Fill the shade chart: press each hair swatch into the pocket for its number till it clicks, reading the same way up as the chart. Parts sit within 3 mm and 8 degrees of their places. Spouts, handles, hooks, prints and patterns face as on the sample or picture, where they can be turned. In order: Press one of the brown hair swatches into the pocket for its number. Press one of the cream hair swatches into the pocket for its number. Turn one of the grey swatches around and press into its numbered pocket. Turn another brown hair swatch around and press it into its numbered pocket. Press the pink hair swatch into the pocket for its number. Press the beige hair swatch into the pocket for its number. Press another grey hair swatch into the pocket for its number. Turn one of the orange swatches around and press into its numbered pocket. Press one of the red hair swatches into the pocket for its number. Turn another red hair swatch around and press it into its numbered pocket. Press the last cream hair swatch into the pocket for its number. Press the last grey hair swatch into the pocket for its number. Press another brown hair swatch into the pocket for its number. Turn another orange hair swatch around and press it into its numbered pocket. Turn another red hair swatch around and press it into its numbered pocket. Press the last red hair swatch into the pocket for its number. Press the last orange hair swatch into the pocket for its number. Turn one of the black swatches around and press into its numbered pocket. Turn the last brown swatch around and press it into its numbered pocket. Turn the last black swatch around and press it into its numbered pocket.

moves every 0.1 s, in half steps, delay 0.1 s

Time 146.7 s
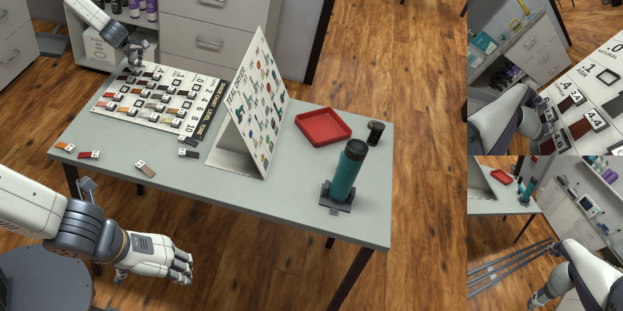C546 R473686353500600500596500527096t515488623i521606624m504606625r487607622l472604602e398576333 L424746591500600500465500406017t514475624i515429626m507455563r490457556l478458551e348647576

L488478413500568500500t501502500m500502507r500502506l501502505
L485484403500576500500m499501507r500501504l501501503
L487486402500576500500t500502501m499500506r500503504l501502506
L487490402500576500500m500500502r500501505
L487492402500576500500m500500502l500501504
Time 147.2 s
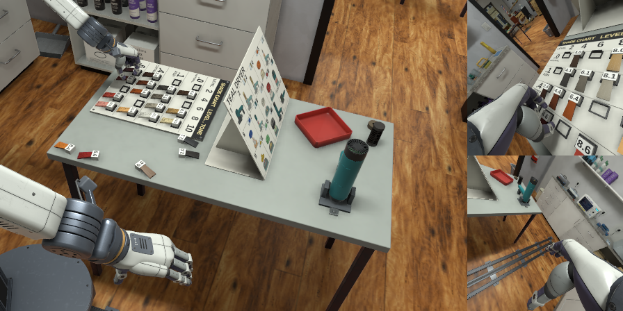C546 R473686353500600500596500527096t515488623i521606624m504606625r487607622l472604602e398576332 L422741571500600500422500438019t515477624i515429626m506457571r490459561l479460555e337645576

L487494402497578500500m500500502
L487494402497578500500r500500502
L488494403497576500500
L487496405500576500500
L488496403500576500500
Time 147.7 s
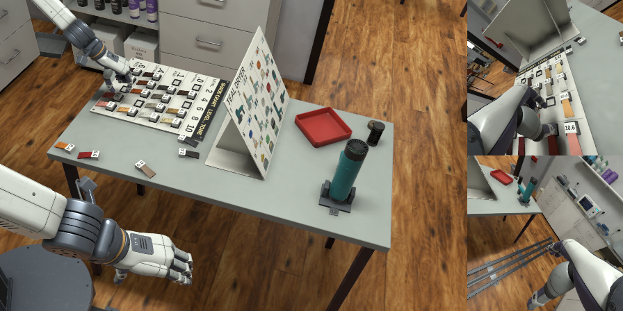C546 R473686353500600500596500527096t515488623i521606624m504606625r487607622l472604602e398576333 L418739546500600500400500499020t514478625i515429626m506457574r490460566l478461559e332645576

L488498403500578500500e531502503
L488500403500576500500e543508502
L488500403500578500500e554510501
L487502402499578502500e567506502
L488502403499578502500e579512497
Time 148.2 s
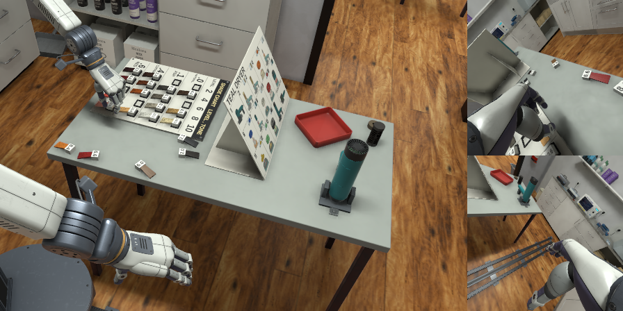C546 R473686353500600500596500527096t515488623i521606624m504606625r487607622l472604602e398576333 L415738522500600501421500561020t514478625i515429626m506457574r490460566l478461559e340646577

L488504403500576500500e583520492
L488506403498576499500e590520487
L487508410498570499500e595516481
L490510423500560500500e588518478
L493514441500548500500e572518477
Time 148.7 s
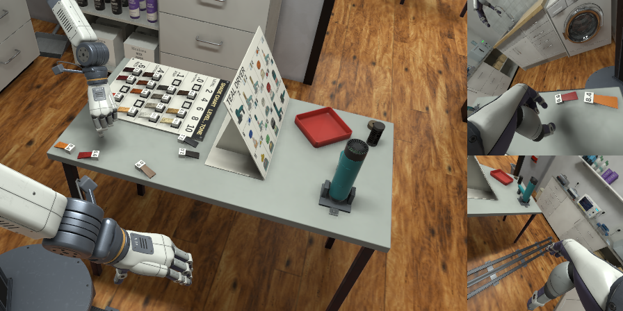C546 R473686353500600500596500527096t515488623i521606624m504606625r487607622l472604602e398576333 L412740496500600500479500598020t514478625i515429626m506457574r490460566l478461559e366650573

L495514456499534502500
L496514473499522502500
L498512487
L498508496500504500500
hold
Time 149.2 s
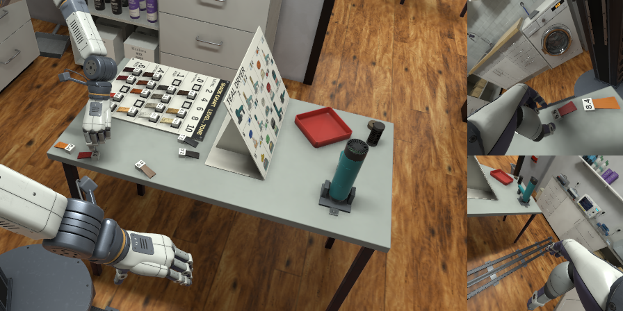C546 R473686353500600500596500527096t515488623i521606624m504606625r487607622l472604602e398576333 L411743488499600500502500600020t514478625i515429626m506457574r490460566l478461559e375653570

hold
hold
L497520495
L494538492
L494546492
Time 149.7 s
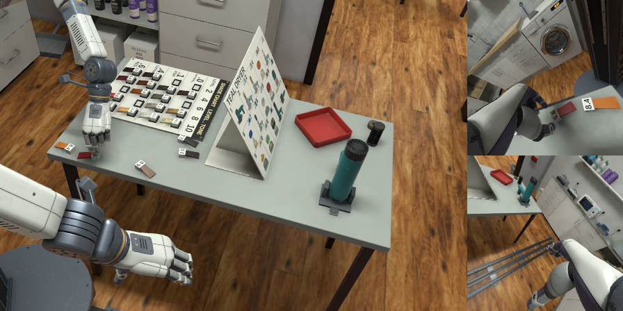C546 R473686353500600500596500527096t515488623i521606624m504606625r487607622l472604602e398576333 L410745487499600500502500600020t514478625i515429626m506457574r490460566l478461559e375654569

L498538496t501493500i500505500
L500524497
L498512499i500506500
Lt500494500i500506500
Lt500496499i500504499
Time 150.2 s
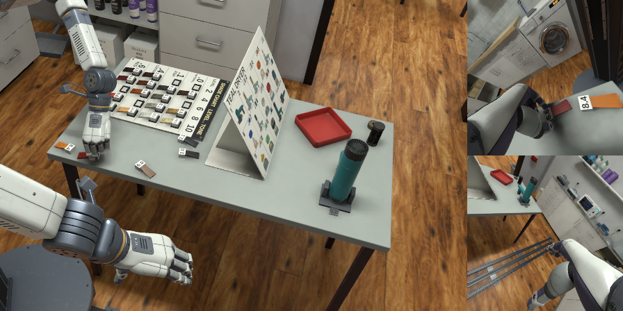C546 R473686353500600500596500527096t515488623i521606624m504606625r487607622l472604602e398576333 L410752486500600500502500600012t515472625i515433626m506457574r490460566l478461559e377659567

Lt500491497i501508497m500499498r500499498l501499499
L502500501t501487496i502512496m500500497r500500497l501499497
Lt501487496i502513496m500500497
L500496500m500500497r500500497
L500484500m500500497r500500497l500500498
L499470504m500500497l500500498
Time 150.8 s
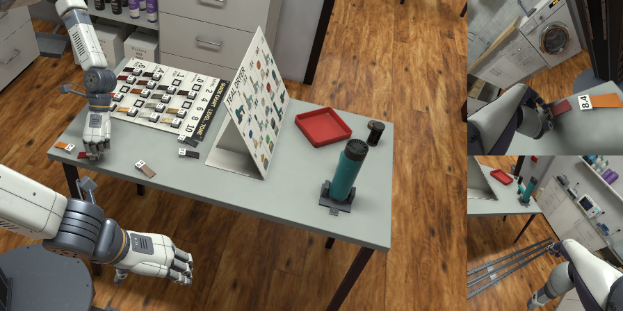C546 R473686353500600500596500527096t515488623i521606624m504606625r487607622l472604602e398576333 L410752486499600500502500600011t515471624i515434625m506456570r490460563l479460556e377658568

L502460523500502497500m500500497r500500497l500500498
L504458545500504500500m500500497r500500497l500499498e463468521
L507462575500506500500e447468525
L509468594500508500500m500500497r500499497l500499498e441472523
L511476607500510500500
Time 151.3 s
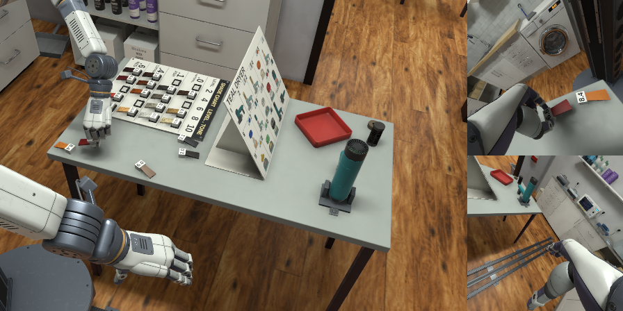C546 R473686353500600500596500527096t515488623i521606624m504606625r487607622l472604602e398576332 L411742497500600500505500600011t515471624i515434625m506456566r491460559l479459553e366651573

L511482607500510500500
L511488607502510501500m500499498r499499499l500499499
L511490610502510501500
L511492610502510501500
L511496610500508500500r500498499e487494502
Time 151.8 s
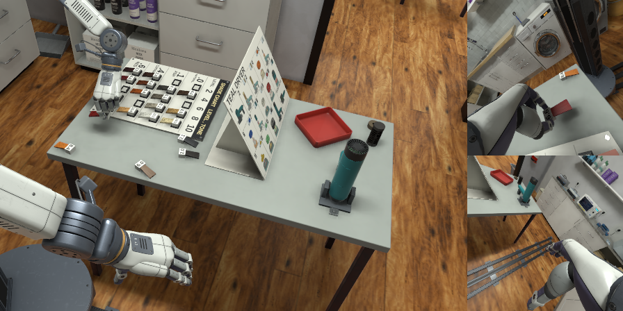C546 R473686353500600500596500527096t515488623i521606624m504606625r487607622l472604602e398576332 L413738521500600500513500599011t515471624i515434625m506456563r490459557l478458551e357649575

L511500610500508500500e496490502
L510502608502510501500
L511506607502510501500
L511510607502510501500
L510518596500508500500
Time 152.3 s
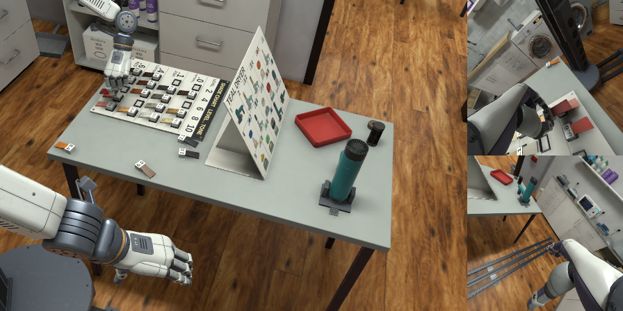C546 R473686353500600500596500527096t515488623i521606624m504606625r487607622l472604602e397576333 L416739552500600500521500598011t515471624i515434625m506455563r490457556l478458551e357649575

L508522583500508500500
L506526561
L505528541503504500500
L502524520
L501516508
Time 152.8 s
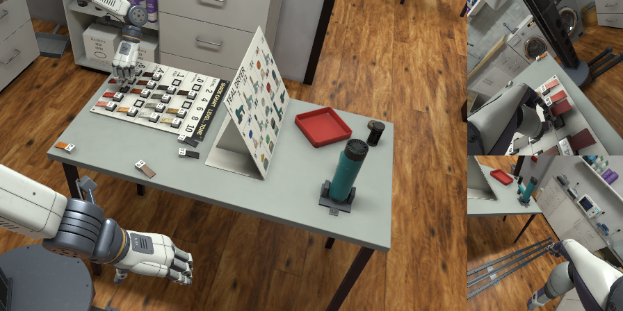C546 R473686353500600500596500527096t515488623i521606624m504606625r487607622l472604602e397576333 L418744568500600499526501597011t515471624i515434625m506455563r490457556l478458551e362653574

L500508503
Le506494500
hold
hold
hold
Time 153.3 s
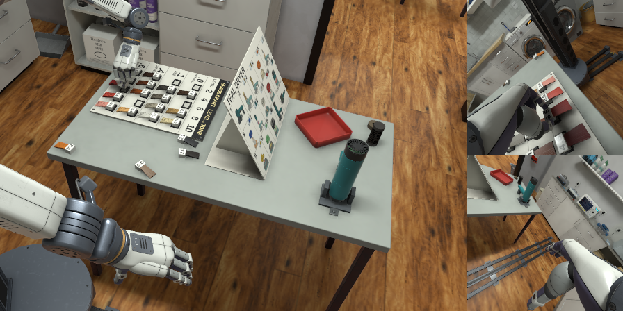C546 R473686353500600500596500527096t515488623i521606624m504606625r487607622l472604602e397576333 L418746569500600500526500596011t515471624i515434625m506455563r490457556l478458551e364653573

L500508500t502484495i502516495
L500516503
L502518501i503517495
L506514500t502484495
L504508498
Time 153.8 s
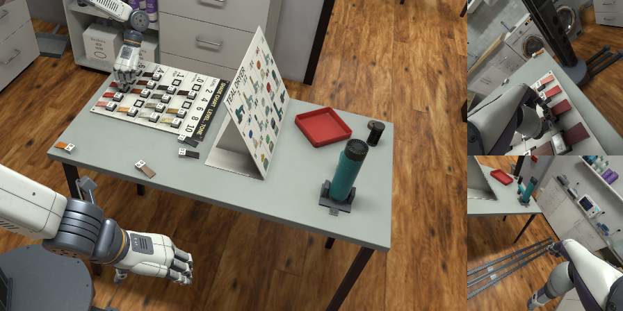C546 R473686353500600500596500527096t515488623i521606624m504606625r487607622l472604602e397576333 L418749569500600500526500596011t515471624i515434625m506455563r490457556l478458551e365655573

L501502496
L500502494
L498504496
L498506499
L499506502
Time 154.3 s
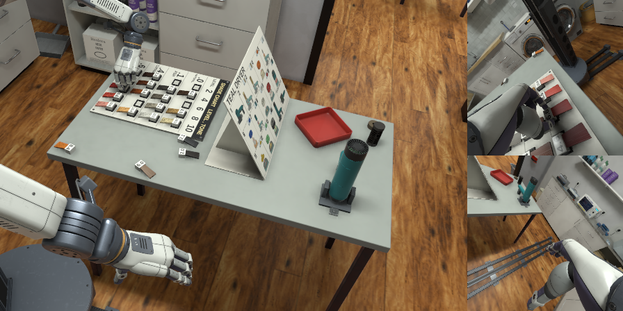C546 R473686353500600500596500527096t515488623i521606624m504606625r487607622l472604602e397576333 L418750568500600500526500596011t516471624i516435625m506455563r490457556l478458551e365656572

L500504503
L499504502
hold
hold
L499512502t502476492i503522492
L500520500t502475491i503524491
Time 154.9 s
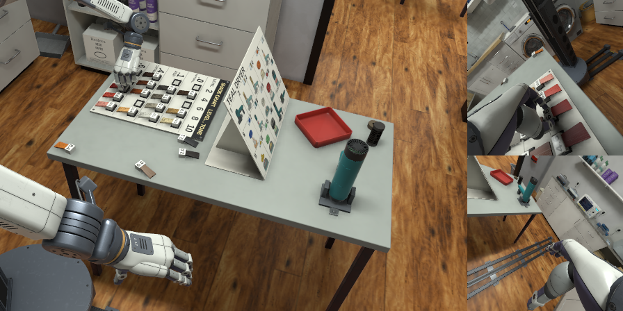C546 R473686353500600500596500527096t515488623i521606624m504606625r487607622l472604602e397576333 L418750568500600500526500596011t516471624i516435625m506455563r490457556l478458551e366656572

L498522499t502474491
L498522499
L500522500
L500522500
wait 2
L500512500t501486496i502512496
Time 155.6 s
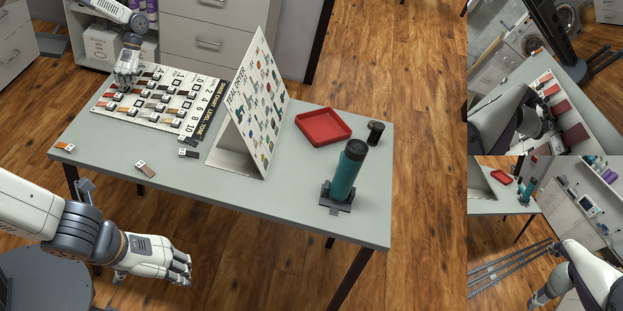C546 R472686352500600500596500527096t515488623i521606624m504606625r487607622l472604602e398576333 L418751568501600500526499597010t515471624i515436625m507455562r490457556l478458551e366657572

L502502501t500499500i500501500
L502500501t500502500i500498500
L502498501t500504500i500496500
L500486500t500504500i500497500
L498472496
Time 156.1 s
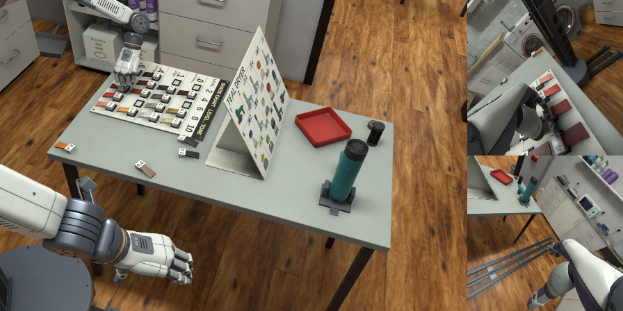C546 R473686353500600500596500527096t515488623i521606624m504606625r487607622l472604602e397576333 L418750569500600500526500596015t515474624i515432625m507455562r490457556l478458551e366656572

L491462477t500502500m500501503r500501502l500501501
L482462450500502500500t500502500i500499500m500501506r500503503l501502505e463468513
L471466420500504500500i500498500r500501505l500501503e460468513
L464472398499506502500m500500506r500501503l501502506
L460480387499508502500m500500506r500499505
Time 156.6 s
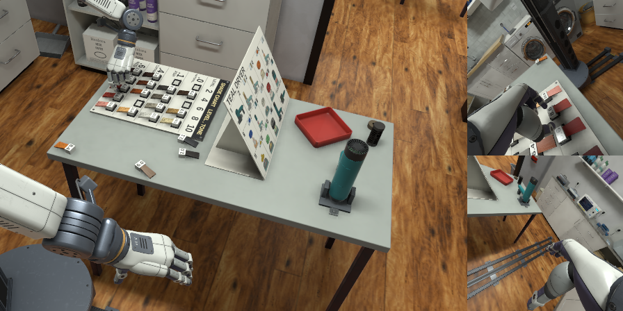C546 R473686353500600500596500527096t515488623i521606624m504606625r487607622l472604602e398576333 L414742557500600500528499596019t515477624i515430625m507457568r490459560l478460555e359650575

L460484387500508500500r500501505
L460488387498508499500r500501505l500500502
L460490387497506500500m500500502
L460494387499506502500e506498500
L458498386499506502500e518502497
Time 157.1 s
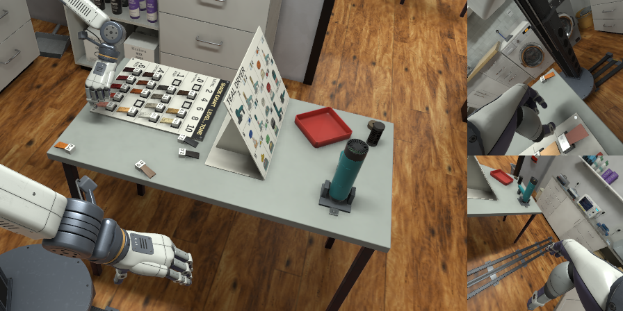C546 R473686353500600500596500527096t515488623i521606624m504606625r487607622l472604602e398576333 L404738529500600500534500594020t515478624i515429625m507457574r490460566l479461559e352649576

L460502387500508500500e527506496
L460504390498508499500e535512493
L464506398497506500500
L469510410497504500500
L476514432500504500500
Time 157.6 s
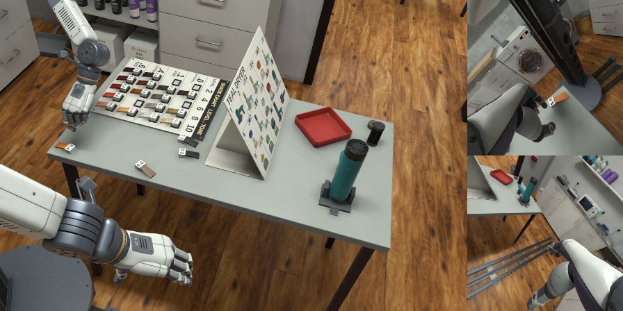C546 R473686353500600500596500527096t515488623i521606624m504606625r487607622l472604602e398576333 L394739501500600500540500592020t515478624i515429625m507457574r490460566l479461559e359650575

L482518450
L489516472
L495514488
L498508496
hold
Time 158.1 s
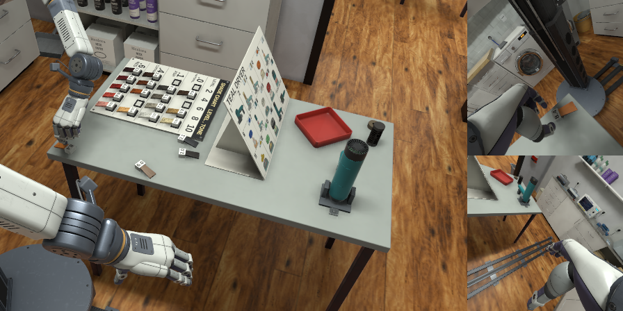C546 R473686353500600500596500527096t515488623i521606624m504606625r487607622l472604602e398576333 L391743492500600500541500591020t515478624i515429625m507457574r490460566l479461559e366655572

hold
hold
L494520498500502500500
L490538497499504502500
L490546497
L496538499500502500500t500496500i500503500
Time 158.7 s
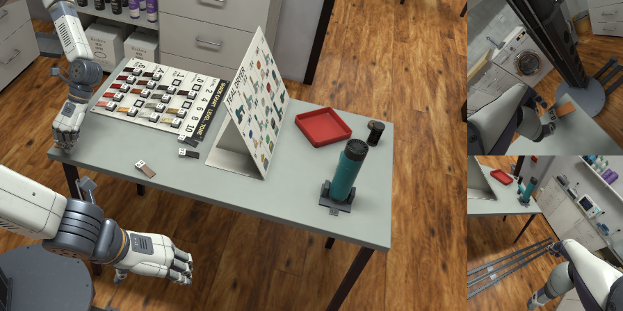C546 R473686353500600500596500527096t515488623i521606624m504606625r487607622l472604602e398576333 L390748492500600500542500591020t515478624i515429625m507457574r490460566l479461559e367657572

L498526499e512508495
L498512499t500496500i500503500
Lt500496500i500503500
Li500503500
Lt500497500i500503500
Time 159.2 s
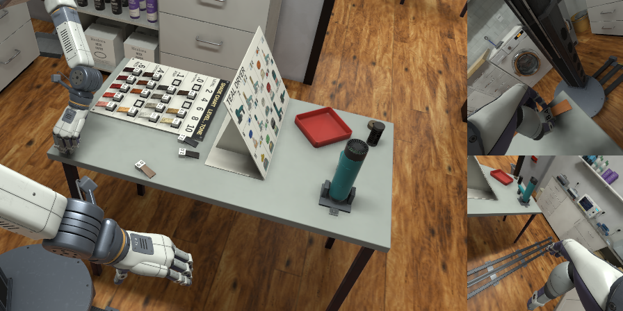C546 R473686353500600500596500527096t515488623i521606624m504606625r487607622l472604602e398576333 L389752491500600500543500590013t515472624i515432625m507457574r490460566l479461559e369659570

Lt500499500i500501500
Lt500495499i501505499m500500499r500500499l500500499
L500496500t500490497i501510497m500500497r500500497l501500497
L500484500t501488497i502512497
L503470503t501488497i501512497m500500497r500500497
L514458517500498500500m500500497r500500497l501500498
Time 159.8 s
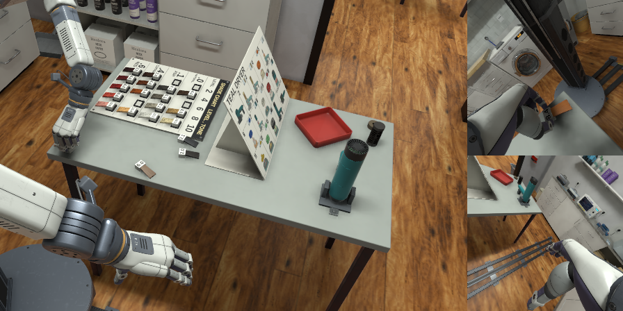C546 R473686353500600500596500527096t515488623i521606624m504606625r487607622l472604602e398576333 L389750491500600500543500590011t515471624i516434625m507457572r490460563l479461557e369659571

L528456537500496500500m500500497l500500498
L545460562500494500500i502511497m500500497r500500497l500500498
L559468579500494500500m500500497r500500497l500500498
L567476588500494500500
L568482590500492500500m500500497r500499497l500499498e492484503
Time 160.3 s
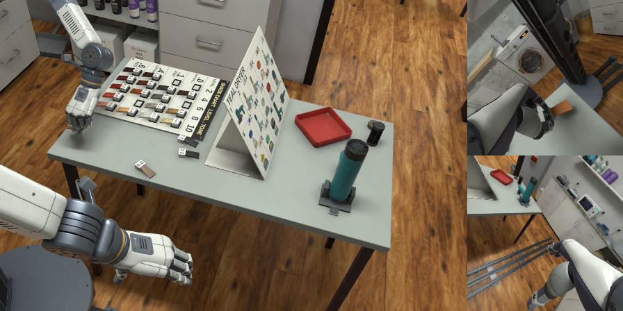C546 R473686353500600500596500527096t515488623i521606624m504606625r487607622l472604602e398576332 L399741505500600500539500592011t515471624i515434625m507457567r491460559l479461554e362652574

L568488590500492500500e502484501
L568492590500492500500
L568496590500492500500m500499498r499499499l500499499
L567500591502492501500
L567504591503492500500
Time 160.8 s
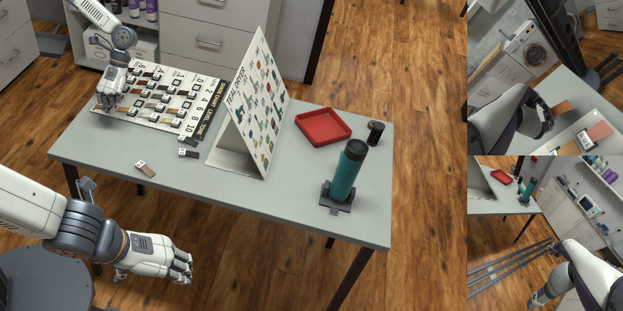C546 R473686353500600500596500527096t515488623i521606624m504606625r487607622l472604602e398576332 L416738527500600499533501594011t515471624i516434625m507456564r490459557l478459552e362650574

L567510588501494498500m500499499r500498499l500499499e539506488
L559516579500494500500
L551522567502494501500
L537526550
L524530534501498498500
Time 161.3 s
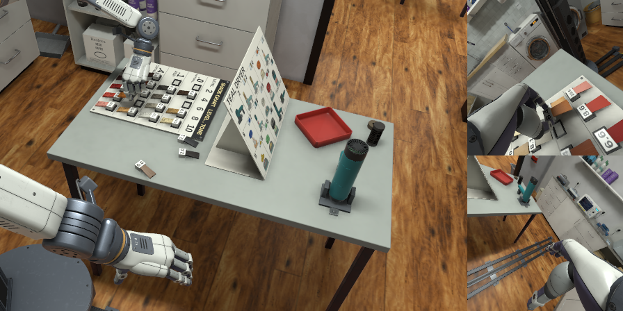C546 R473686353500600500596500527096t515488623i521606624m504606625r487607622l472604602e398576333 L431742547499600499527501596011t515471624i516434625m507455563r490457556l478458551e371653571

L514524517501498498500
L506516508
L502508501
hold
hold
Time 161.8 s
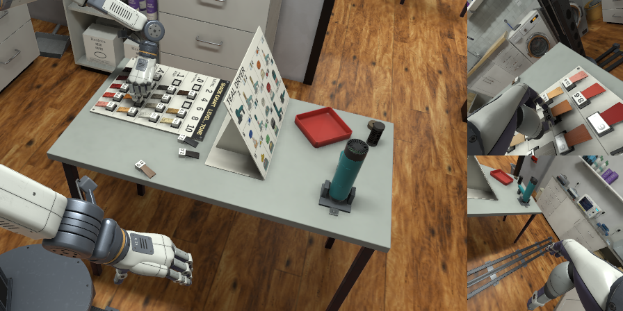C546 R473686353500600500596500527096t515488623i521606624m504606625r487607622l472604602e398576333 L433746551500600500526500596011t515471624i516434625m507455563r490457556l478458551e375656569

hold
L499506502500498500500t502486496i501513496
L499514504t503484496i502515496
L500516503500498500500t502483495
L503512500
L503506497t501484495i502516495
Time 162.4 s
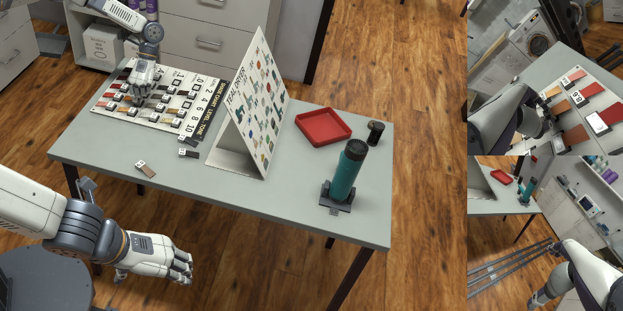C546 R473686353500600500596500527096t515488623i521606624m504606625r487607622l472604602e398576333 L433748551500600500525500597011t516470624i515434625m507455563r490457556l478458551e376658568

L501504496
L500502494
hold
L500506500
L499508502
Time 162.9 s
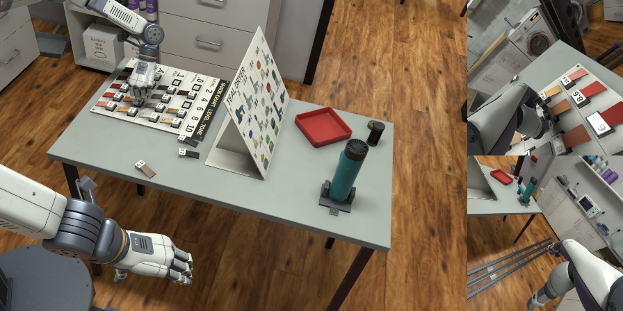C546 R473686353500600500596500527096t515488623i521606624m504606625r487607622l472604602e398576333 L433749550500600500525500597011t516471624i515434625m507455563r490457556l478458551e376658568

L499508502
hold
hold
hold
L500510500t502477492i504522492
L500518500t502476491i504524491
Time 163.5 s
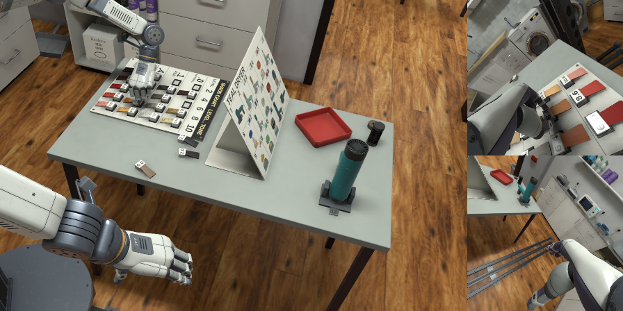C546 R473686353500600500596500527096t515488623i521606624m504606625r487607622l472604602e398576333 L433750551500600500525500597011t516470624i515434625m507455563r490457556l478458551e376659568

L497522500t502475491
L497522500
L499522502
hold
hold
L499510502t501481494i503518495e503496500
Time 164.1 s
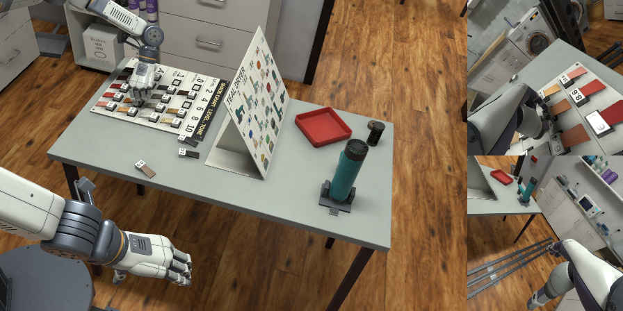C546 R472686353500600500596500527096t515488623i521606624m504606625r487607622l472604602e398576332 L433751551501600500525500597010t516470624i515435624m507455563r490457556l478458551e377660567

L499502502t500493499i501506499
L499500502t500501500i500499500
L499498502t500503500i500497500
L500486500t500504500i500497500
L503472497
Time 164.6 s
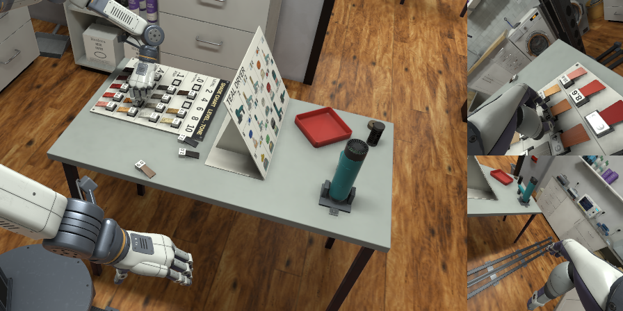C546 R473686353500600500596500527096t515488623i521606624m504606625r487607622l472604602e397576333 L433750551500600500525500597014t516473624i515432625m507455563r490457556l478458551e376658568

L517462480500496500500t500503500m500500501r500500501l500500501
L534458458500494500500t500503500m500501505r500502504l500502504
L554464433500492500500i500499500m500501506r500501503l500501503e532484488
L567470415500490500500m500500506r500502506l500501504e547488479
L573480405500490500500i500498500m499500506r500501505e557496470
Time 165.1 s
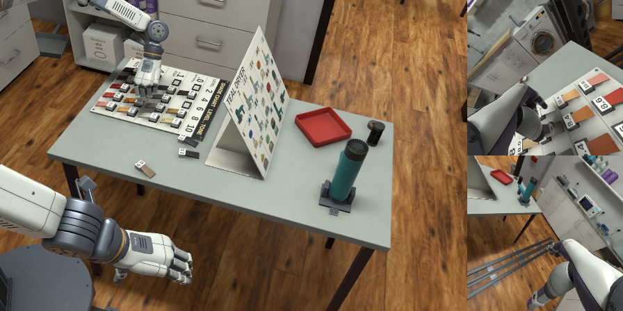C546 R473686353500600500596500527096t515488623i521606624m504606625r487607622l472604602e397576333 L441741541500600500521500598019t516477624i515430625m507456568r490458559l478459554e378655568

L573484405500490500500m499501505r500500504l501502504e562502464
L576490405500490500500r500500502e566504457
L575494406500488500500m500500502r500500502l501501503e564508452
L575498406498488499500e567510447
L574500408498488499500r500500502
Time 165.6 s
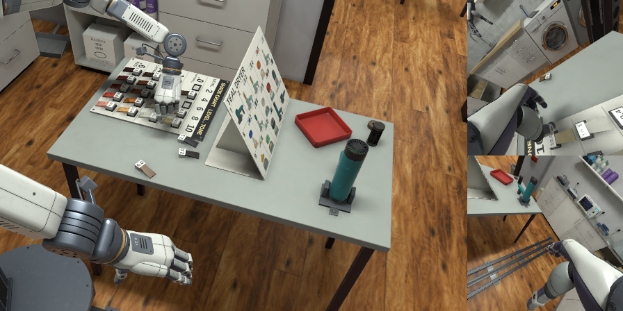C546 R473686353500600500596500527096t515488623i521606624m504606625r487607622l472604602e398576333 L460738517499600500512500599020t516477624i515428625m506457573r490459565l479461558e394655558

L568506414501490498500m500500501l500500501
L559510424501492498500
L544516443498494499500
L531518458498496499500
L517516477
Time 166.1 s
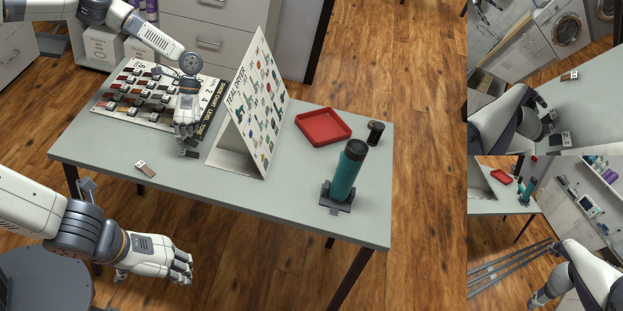C546 R473686353500600500596500527096t515488623i521606624m504606625r487607622l472604602e398576333 L475741498500600500504500600020t516477624i515428625m506457574r490459566l478461560e408659544

L509514489501498498500
hold
hold
hold
L497520497e502506494
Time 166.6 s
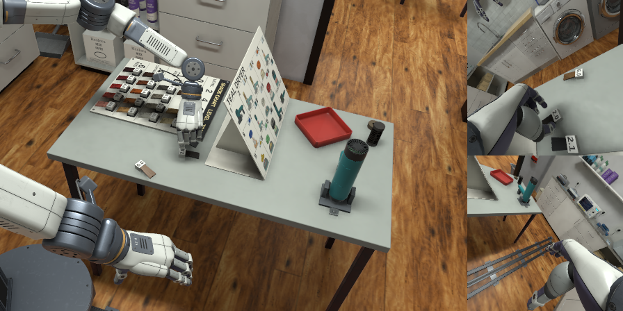C546 R473686353500600500596500527096t515488623i521606624m504606625r487607622l472604602e398576333 L476743496500600500503500600020t516477624i515428625m506457574r490459566l478461560e410662540

L494540492e503518487
L494548492499500502500e501526483
L497542495t500496500i500504500e501526483
L498528499
hold
